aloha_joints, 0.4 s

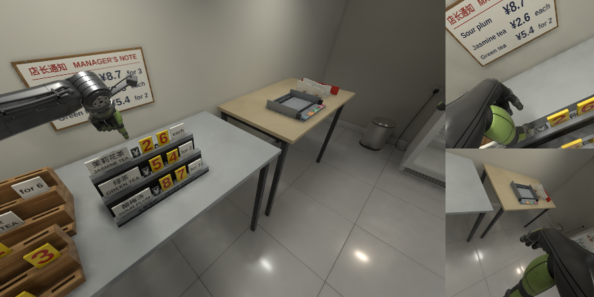R joints 138 68 -91 103 -84 98 -144, 412 -337 476, 0 0 -100, 100 0 0, 96, tips 15 -12 123, 21 106 124, 4 106 125, -13 107 122, -28 104 102. L joints 115 61 -111 89 65 -76 90, 580 428 276, 18 -11 -98, -58 -82 -1, 15, tips 15 -25 124, 15 -68 126, 7 -43 74, -9 -40 66, -21 -39 59. Torso joints 478. Base. Head 9 37. Camera 109 13 610, 79 12 -61, 15 -99 0
[2.005, 1.057, -1.933, 1.555, 1.138, -1.327, 1.564, 0.16, 0.015, -0.025, 0.124, 0.015, -0.068, 0.126, 0.007, -0.043, 0.074, -0.009, -0.040, 0.066, -0.021, -0.039, 0.059, 2.413, 1.180, -1.592, 1.798, -1.461, 1.709, -2.515, 1.00, 0.015, -0.012, 0.123, 0.021, 0.106, 0.124, 0.004, 0.106, 0.125, -0.013, 0.107, 0.122, -0.028, 0.104, 0.102, 0.478, 0.000, 0.000, 0.000, 0.150, 0.651]

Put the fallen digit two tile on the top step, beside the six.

[2.083, 1.295, -1.894, 1.672, 1.128, -1.382, 1.404, 0.16, 0.015, -0.025, 0.124, 0.015, -0.067, 0.126, 0.007, -0.043, 0.075, -0.009, -0.040, 0.066, -0.021, -0.039, 0.059, 2.412, 1.179, -1.592, 1.796, -1.462, 1.709, -2.516, 1.00, 0.015, -0.012, 0.123, 0.021, 0.106, 0.124, 0.004, 0.106, 0.125, -0.013, 0.107, 0.122, -0.028, 0.104, 0.102, 0.478, 0.000, 0.000, 0.000, 0.149, 0.651]
